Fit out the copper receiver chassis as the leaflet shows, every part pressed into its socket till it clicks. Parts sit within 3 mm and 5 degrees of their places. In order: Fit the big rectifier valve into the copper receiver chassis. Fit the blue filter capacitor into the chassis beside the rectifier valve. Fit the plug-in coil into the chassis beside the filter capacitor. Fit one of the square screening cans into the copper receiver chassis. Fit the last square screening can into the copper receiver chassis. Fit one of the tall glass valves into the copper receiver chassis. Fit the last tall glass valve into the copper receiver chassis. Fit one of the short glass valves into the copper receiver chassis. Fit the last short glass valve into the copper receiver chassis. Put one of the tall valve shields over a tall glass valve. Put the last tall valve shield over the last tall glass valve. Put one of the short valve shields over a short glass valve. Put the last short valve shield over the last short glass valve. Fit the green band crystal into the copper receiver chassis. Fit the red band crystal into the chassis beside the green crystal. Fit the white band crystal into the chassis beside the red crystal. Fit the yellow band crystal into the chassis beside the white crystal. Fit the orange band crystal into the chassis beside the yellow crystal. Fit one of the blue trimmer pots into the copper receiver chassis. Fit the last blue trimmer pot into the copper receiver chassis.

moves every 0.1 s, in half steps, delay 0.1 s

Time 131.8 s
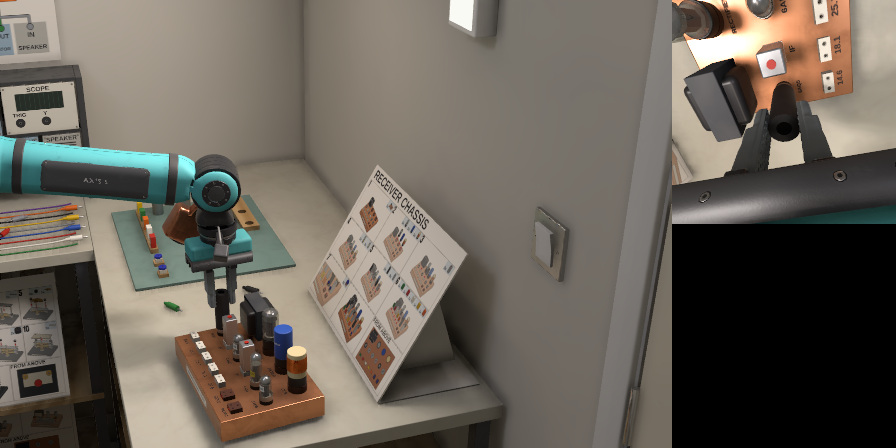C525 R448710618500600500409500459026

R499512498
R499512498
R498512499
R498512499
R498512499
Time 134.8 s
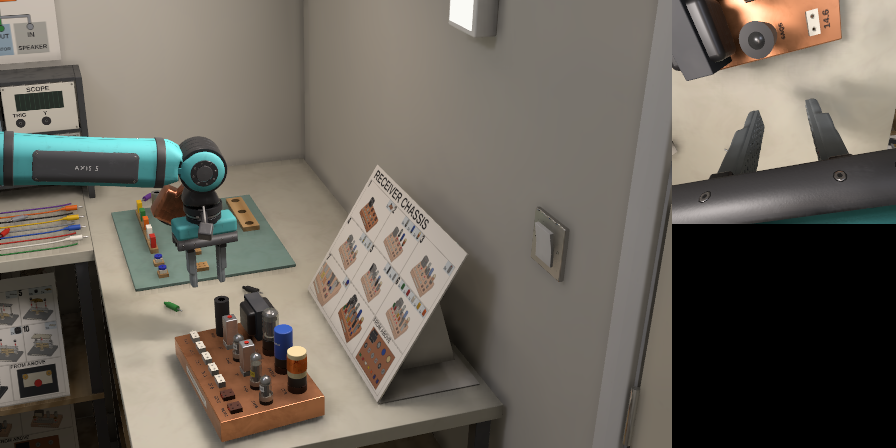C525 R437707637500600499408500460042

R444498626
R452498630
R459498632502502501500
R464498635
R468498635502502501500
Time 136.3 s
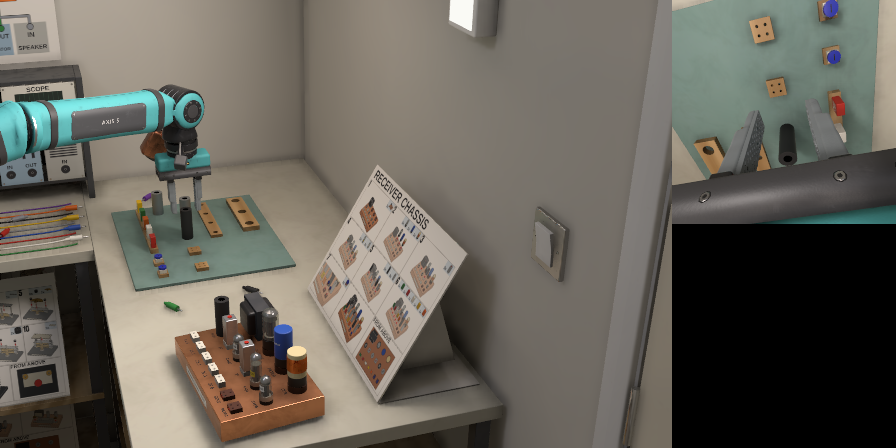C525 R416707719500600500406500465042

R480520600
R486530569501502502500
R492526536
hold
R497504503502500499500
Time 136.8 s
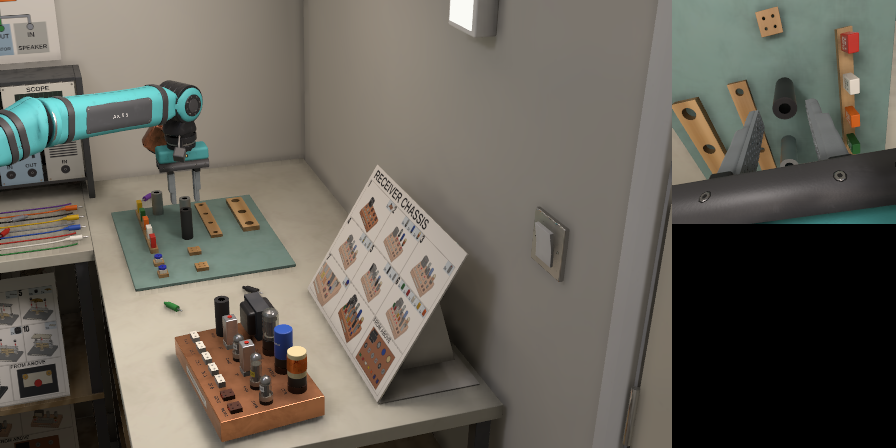C525 R413711736500600499406500466042

hold
hold
hold
R498508499
R498518499
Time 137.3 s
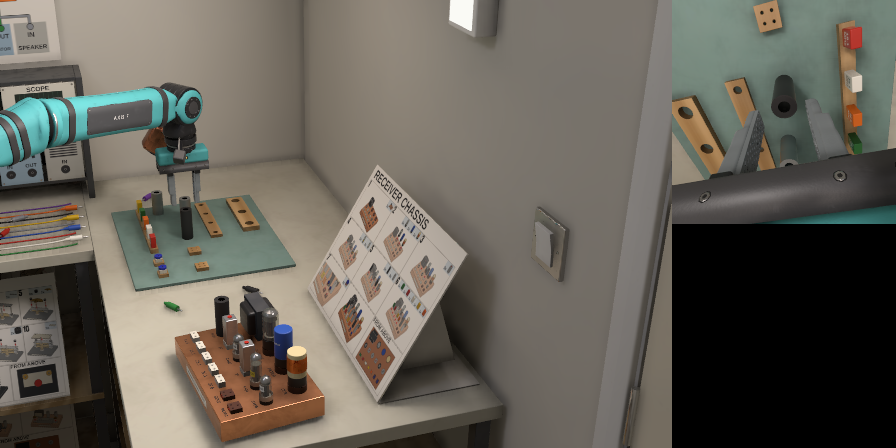C525 R413712736500600500406500466042

R498534499
R498542499
R498542499
R498536499
R498522499
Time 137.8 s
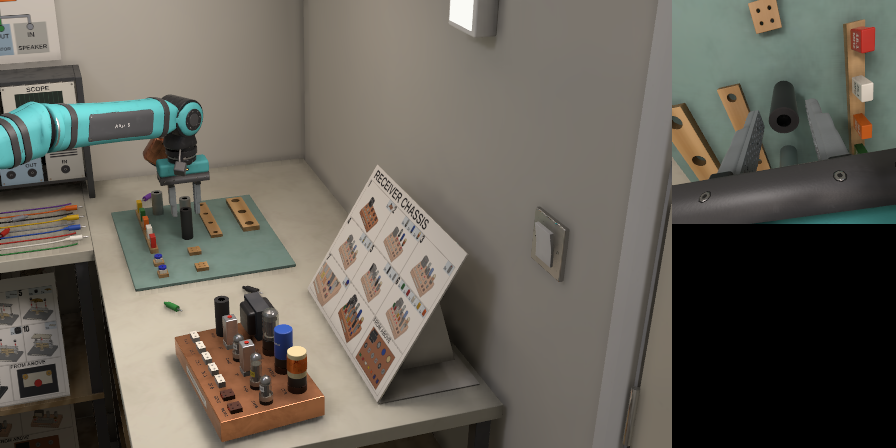C525 R413720736500600500406500466042

hold
hold
hold
hold
R498496499500500500460
hold
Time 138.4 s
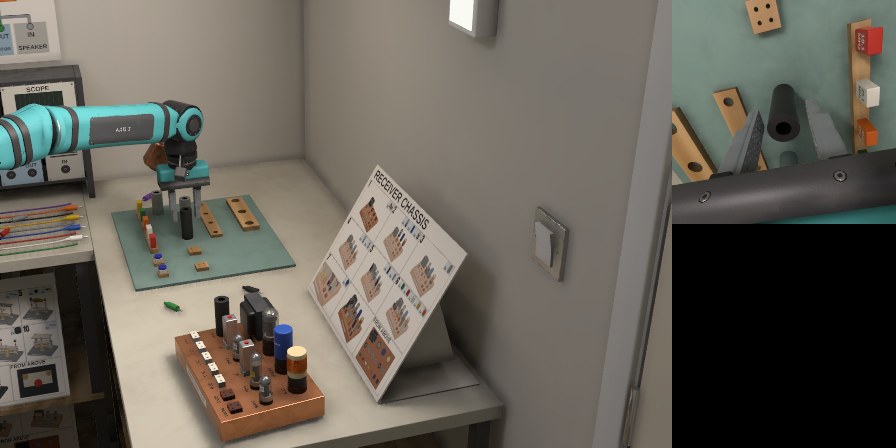C525 R413722736500600500406500466040

hold
hold
R501490496
R503474489
R513460469
R530452441
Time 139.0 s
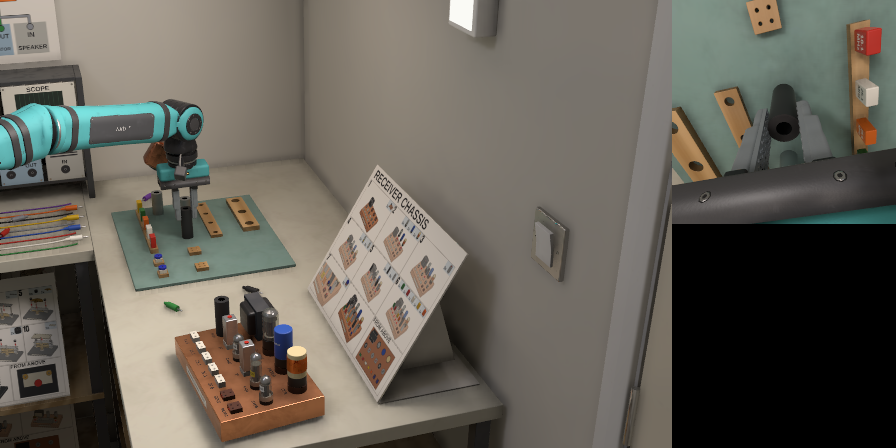C525 R414720735500600500406500466026

R546454413
R557460393
R562466381499498498500
R562472376
R562472374
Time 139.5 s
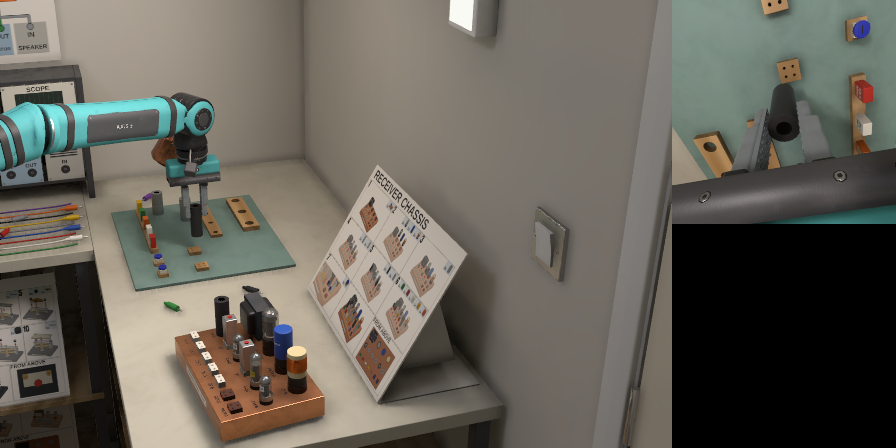C525 R424712717500600501406500466026

R562472374498498501500
R559472373
R554472370498498501500
R550472370499498498500
R543470366
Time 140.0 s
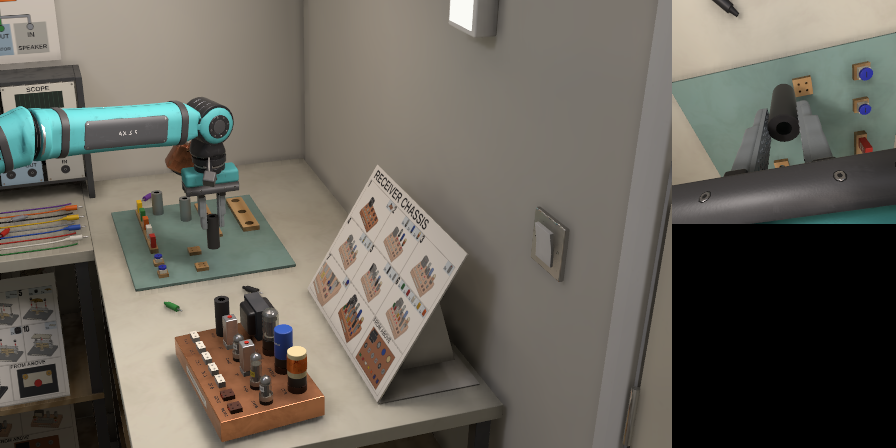C525 R436707691499600501407499464026

R540472364499498498500
R536472364498498499500
R534474364
R534474364498498499500
R533472362
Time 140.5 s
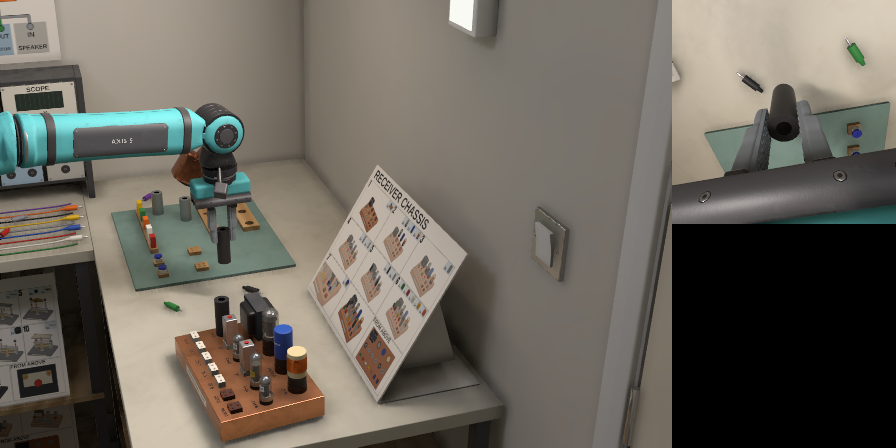C525 R444702664500600501407500463026

R533472362
R533472362498498501500
R533472362
R533472362
R533472362498498499500
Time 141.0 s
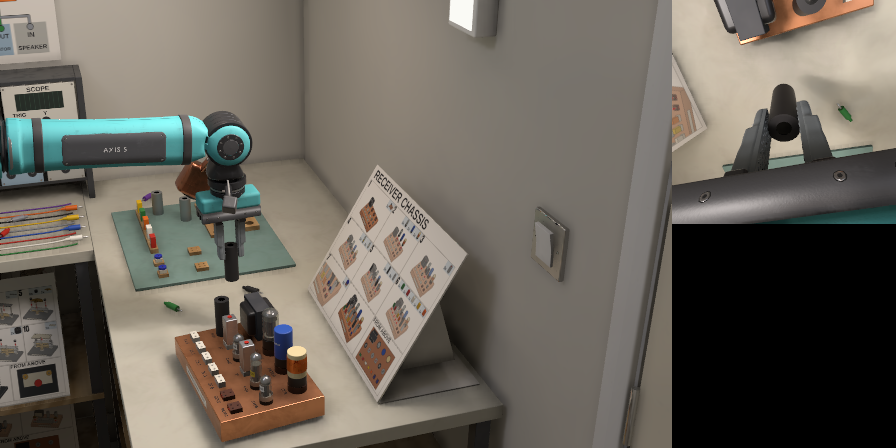C525 R452697636500600501408500462026

R533472362
R533472362498498499500
R533472362
R533474362498498501500
R533474362
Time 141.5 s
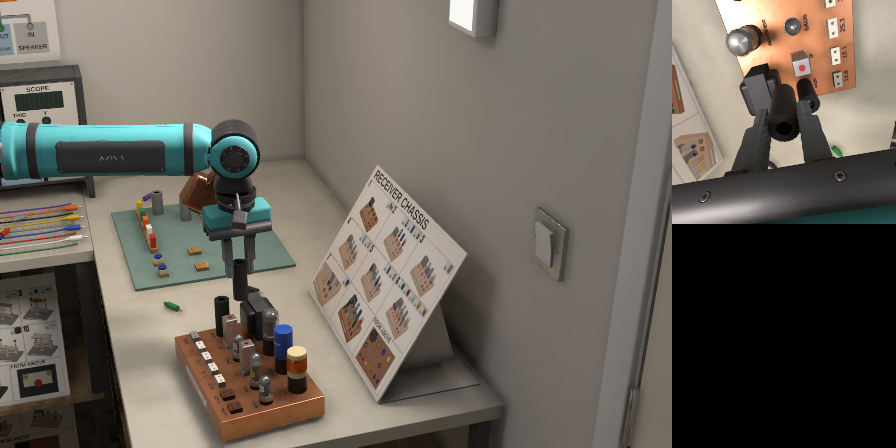C525 R459692609500600501408500461026

R535476362498498501500
R534486364498498499500
R532504371
R523522397
R515538433500498500500
